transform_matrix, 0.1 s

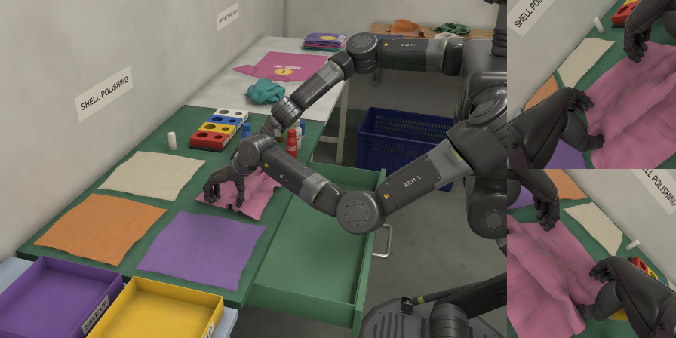R 637 -46 799, 0 0 -100, 99 14 0, 60, tips 15 9 124, 21 84 125, 4 84 125, -12 84 122, -28 87 109. L 649 131 800, 1 0 -100, -97 26 -1, 59, tips 15 -10 124, 21 -84 125, 4 -84 125, -13 -85 122, -28 -87 109. Base. Camera 227 1194 1553, 27 -82 -50, -95 -30 -1
right matrix: -0.145 0.989 0.005 0.637 0.989 0.145 -0.002 -0.046 -0.003 0.004 -1.000 0.799; gripper: 0.060; thumb: 0.015 0.009 0.124; index: 0.021 0.084 0.125; middle: 0.004 0.084 0.125; ring: -0.012 0.084 0.122; little: -0.028 0.087 0.109
left matrix: -0.257 -0.966 0.014 0.649 -0.966 0.257 0.001 0.131 -0.004 -0.013 -1.000 0.800; gripper: 0.059; thumb: 0.015 -0.010 0.124; index: 0.021 -0.084 0.125; middle: 0.004 -0.084 0.125; ring: -0.013 -0.085 0.122; little: -0.028 -0.087 0.109
base: 0.000 0.000 0.000

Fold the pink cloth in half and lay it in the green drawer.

right matrix: -0.144 0.989 0.007 0.636 0.990 0.144 -0.002 -0.046 -0.003 0.007 -1.000 0.818; ring: -0.012 0.085 0.122
left matrix: -0.257 -0.966 0.014 0.646 -0.966 0.257 0.000 0.131 -0.004 -0.014 -1.000 0.818; gripper: 0.060; thumb: 0.015 -0.009 0.125; ring: -0.012 -0.085 0.122; little: -0.028 -0.086 0.109
